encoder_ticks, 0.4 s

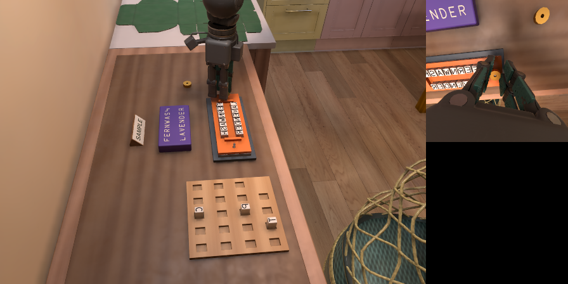R joints 111 35 63 105 -77 -71 -107, 723 -93 59, 0 1 -100, -15 -99 -1, 22. Torso joints 526. Camera 630 606 555, 11 -71 -70, -99 -16 1
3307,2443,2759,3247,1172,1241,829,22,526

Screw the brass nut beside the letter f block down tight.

3316,2442,2749,3249,1178,1248,911,0,526
